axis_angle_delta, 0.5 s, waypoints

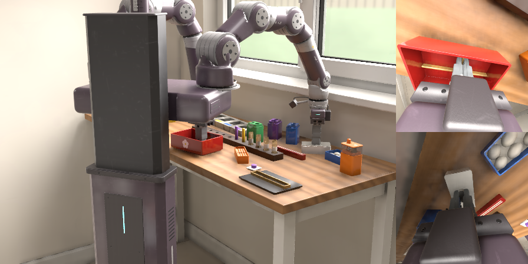R 467 -420 863, 0 0 -100, -98 -20 0, 11. L 356 -13 845, 0 0 -100, -40 -91 0, 4. Base. Camera -1380 -718 1371, 89 37 -25, 38 -93 -1

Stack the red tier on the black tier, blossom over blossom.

right position: 0.0 0.0 6.9; rotation: 0.83 0.56 -0.07 0.2; gripper: 0.0
left position: 0.0 -0.1 7.1; rotation: 0.76 0.65 -0.01 0.2; gripper: 0.0
base: 0.0 0.0 0.0
